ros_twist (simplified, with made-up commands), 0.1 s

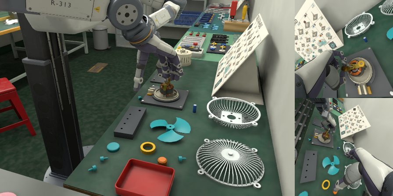R 458 -259 193, 0 -1 -100, 49 87 0, 96, tips 15 -12 123, 21 106 124, 4 106 125, -13 107 122, -28 104 102. L 431 33 65, -2 1 -100, -96 -26 2, 2, tips 9 -34 106, 26 -57 107, 6 -44 74, -10 -41 66, -22 -40 59. Base. Camera 628 -820 459, -28 83 -48, 95 32 0

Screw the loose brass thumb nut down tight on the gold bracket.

right_twist: {linear: {x: 0.000, y: 0.000, z: 0.000}, angular: {x: 0.00, y: 0.00, z: 0.00}}
right_gripper: {position: 0.096}
right_thumb: {thumb_x: 0.000, thumb_y: 0.000, thumb_z: 0.000}
right_index: {index_x: 0.000, index_y: 0.000, index_z: 0.000}
right_middle: {middle_x: 0.000, middle_y: 0.000, middle_z: 0.000}
right_ring: {ring_x: 0.000, ring_y: 0.000, ring_z: 0.000}
right_little: {little_x: 0.000, little_y: 0.000, little_z: 0.000}
left_twist: {linear: {x: 0.000, y: 0.000, z: 0.000}, angular: {x: 0.00, y: 0.00, z: 0.00}}
left_gripper: {position: 0.006}
left_thumb: {thumb_x: 0.000, thumb_y: 0.000, thumb_z: 0.000}
left_index: {index_x: -0.004, index_y: -0.014, index_z: -0.001}
left_middle: {middle_x: 0.000, middle_y: 0.000, middle_z: 0.000}
left_ring: {ring_x: 0.000, ring_y: 0.000, ring_z: 0.000}
left_little: {little_x: 0.000, little_y: 0.000, little_z: 0.000}
cmd_vel: {linear: {x: 0.000, y: 0.000}, angular: {z: 0.00}}
